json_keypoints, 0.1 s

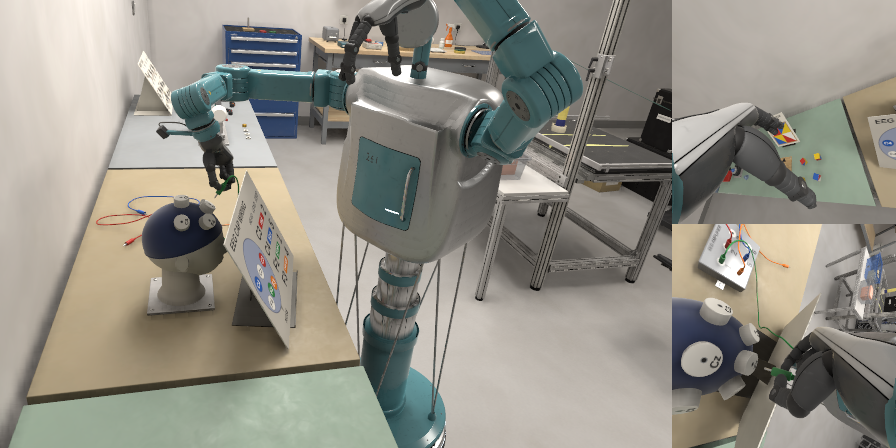R 452 -219 289, 18 52 -83, -84 -37 -41, 2, tips 18 34 106, 19 56 108, 6 45 63. L 428 194 646, 0 0 -100, -100 0 0, 96, tips 15 12 123, 21 -106 124, 4 -106 125. Base. Camera 1063 769 793, -64 -63 -45, -73 68 8
{"right": {"points": [431.1, -282.3, 388.6, 461.4, -215.3, 293.1, 443.1, -223.3, 284.2], "thumb": [18.1, 34.0, 106.4], "index": [18.5, 56.1, 107.9], "middle": [6.5, 45.4, 62.6]}, "left": {"points": [428.4, 194.4, 766.4, 370.3, 194.0, 646.4, 486.3, 194.0, 646.3], "thumb": [15.2, 12.0, 123.1], "index": [21.2, -105.7, 124.2], "middle": [4.1, -106.2, 125.3]}, "base": [0.0, 0.0, 0.000]}

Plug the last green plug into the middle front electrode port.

{"right": {"points": [438.3, -285.8, 379.2, 466.6, -219.8, 282.5, 449.6, -227.1, 274.7], "thumb": [18.9, 37.4, 105.0], "index": [19.6, 51.0, 104.8], "middle": [6.5, 45.6, 62.6]}, "left": {"points": [428.6, 194.3, 766.3, 370.5, 193.9, 646.3, 486.5, 193.9, 646.2]}, "base": [-0.2, -0.1, 0.000]}
